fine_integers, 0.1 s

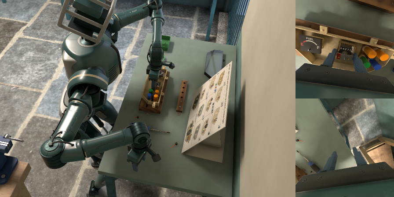R 268 -453 151, 0 0 -100, -47 -88 0, 49. L 332 91 62, 0 -1 -100, -19 -98 1, 51. Base. Camera 283 -1110 1256, 1 68 -74, 100 2 3
26816,-45322,15055,-30461,7624,17,4911,33180,9145,6230,31182,-2974,-20,5062,0,0,0

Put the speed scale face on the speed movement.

26815,-45324,15056,-30461,7625,16,4911,33181,9145,6530,31179,-2975,-23,5862,-3,3,-1
